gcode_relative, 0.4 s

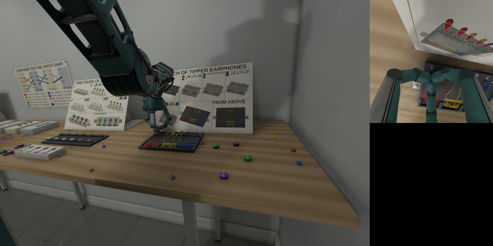R 224 508 25, 0 0 -100, 64 -77 0, 2, tips 0 -10 134, 8 5 134, -8 4 134. Base. Camera 195 -172 255, 20 93 -30, 97 -24 -10

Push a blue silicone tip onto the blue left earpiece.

G91 G1 X-6.1 Y-0.6 Z5.6 A0.0 B0.0 C0.5 S10.2
M100 (thumb) 0.0 -6.9 1.4
M100 (index) 6.9 4.2 1.8
M100 (middle) -7.8 4.1 1.8
